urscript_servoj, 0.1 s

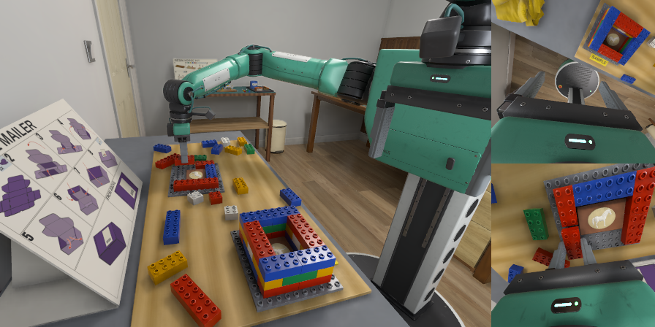R joints 110 66 -120 93 -83 77 43, 584 -478 60, 0 0 -100, 32 95 0, 30. L joints 108 40 -83 118 -69 100 -99, 454 133 259, 0 0 -100, 0 -100 0, 110. Torso joints 520. Base. Camera 799 264 389, -47 -77 -42, -86 51 3
servoj([1.9117, 1.1519, -2.1009, 1.6275, -1.4483, 1.3413, 0.7542]) # right
rq_move(185) # right
servoj([1.8791, 0.6913, -1.4423, 2.0573, -1.2058, 1.7405, -1.7287]) # left
rq_move(0) # left
set_torso([0.520])
set_base([0.000, 0.000, 0.0000])

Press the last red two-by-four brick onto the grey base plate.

servoj([1.8896, 1.1499, -2.1039, 1.6282, -1.4575, 1.3181, 0.7581]) # right
rq_move(207) # right
set_base([0.000, 0.000, -0.0001])
